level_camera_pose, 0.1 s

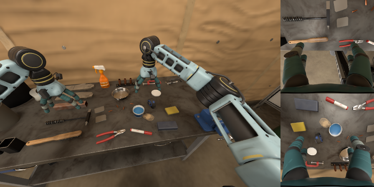R 41 321 428, 0 100 0, -99 0 -16, 112, tips 19 -66 131, 19 66 131, -19 66 131, -19 -66 131. L -356 330 298, 0 100 0, 99 0 16, 112, tips 19 66 131, 19 -66 131, -19 -66 131, -19 66 131. Camera 563, 0 65 76, 100 0 0
R510580357500600500401500484112t500500500i500500500m500500500r500500500 L411582325500600500599500516112t500500500i500500500m500500500r500500500

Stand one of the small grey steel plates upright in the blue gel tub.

R510586357 L411588324
